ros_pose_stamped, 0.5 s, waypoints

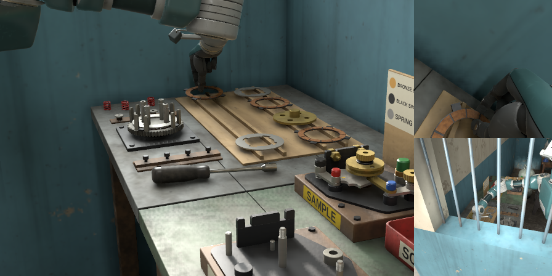R 561 104 35, 4 13 -99, 24 96 14, 1, tips 15 34 124, 16 57 125, 6 44 66, -10 41 58, -21 40 53. Base. Camera -208 -1208 411, 49 81 -33, 85 -52 -3
pose: {position: {x: 0.5611, y: 0.1044, z: 0.0346}, orientation: {x: 0.123, y: 0.990, z: 0.069, w: 0.012}}
gripper: {position: 0.0011}
thumb: {thumb_x: 0.0150, thumb_y: 0.0345, thumb_z: 0.1240}
index: {index_x: 0.0161, index_y: 0.0570, index_z: 0.1252}
middle: {middle_x: 0.0064, middle_y: 0.0443, middle_z: 0.0658}
ring: {ring_x: -0.0096, ring_y: 0.0407, ring_z: 0.0579}
little: {little_x: -0.0213, little_y: 0.0401, little_z: 0.0528}
base: {forward: 0.0000, left: 0.0000, turn_left: 0.000}

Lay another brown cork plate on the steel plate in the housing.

pose: {position: {x: 0.4892, y: 0.0521, z: 0.0882}, orientation: {x: 0.124, y: 0.990, z: 0.069, w: 0.012}}
gripper: {position: 0.0005}
thumb: {thumb_x: 0.0170, thumb_y: 0.0465, thumb_z: 0.1199}
index: {index_x: 0.0179, index_y: 0.0461, index_z: 0.1211}
middle: {middle_x: 0.0064, middle_y: 0.0454, middle_z: 0.0626}
ring: {ring_x: -0.0102, ring_y: 0.0434, ring_z: 0.0554}
little: {little_x: -0.0213, little_y: 0.0411, little_z: 0.0508}
base: {forward: 0.0000, left: -0.0001, turn_left: 0.000}
